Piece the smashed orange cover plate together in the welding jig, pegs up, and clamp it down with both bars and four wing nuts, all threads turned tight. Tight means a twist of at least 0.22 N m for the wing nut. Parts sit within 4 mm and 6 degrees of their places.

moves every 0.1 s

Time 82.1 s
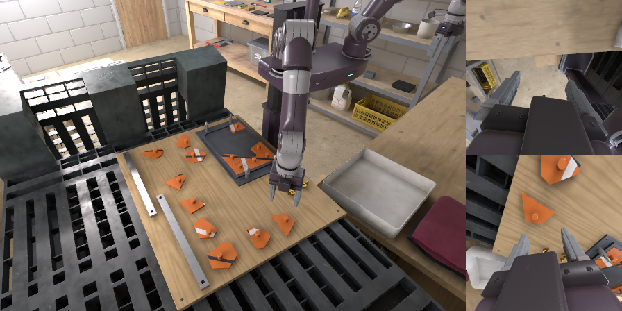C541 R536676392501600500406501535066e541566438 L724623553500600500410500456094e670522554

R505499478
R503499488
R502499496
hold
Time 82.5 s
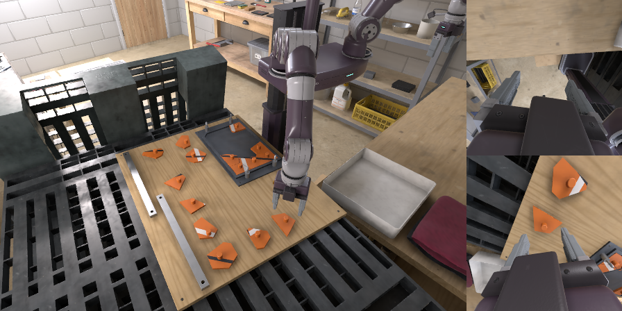C541 R537676385499600500406500535066e543571436 L724623553500600500410500456094e670522554

hold
hold
hold
R500511502500500500464 Le505494499
R501523503
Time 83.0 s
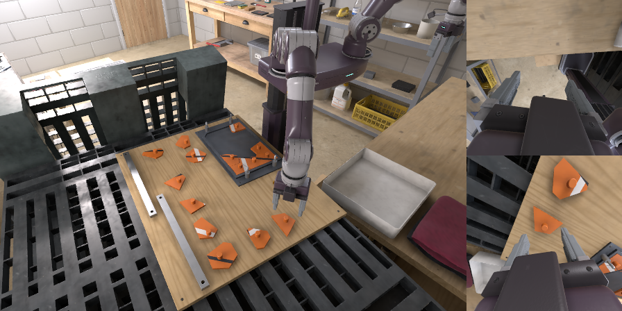C541 R537677385500600499406500535066e543572435 L724623553500600500410500456094e670521554

R501526503500499499500
R501523502
R500518501499500500500
R500515502
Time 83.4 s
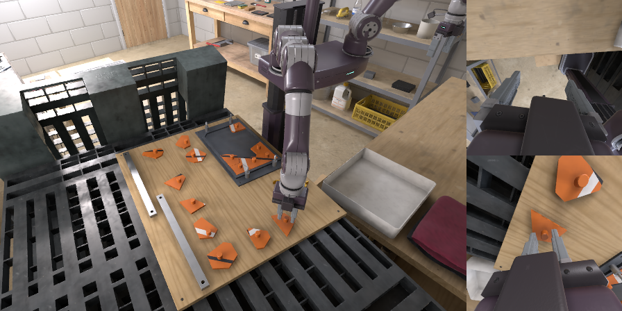C541 R537687385500600500406500535030e542580433 L724623553500600500410500456094e671521554

R501509502
hold
hold
R500498502500500500470
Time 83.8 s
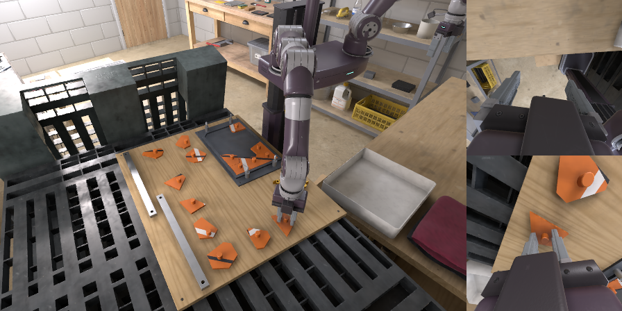C541 R537690385500600499406500535030e542582433 L724623553500600500410500456094e671521554

hold
hold
hold
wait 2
R499490506499501500500
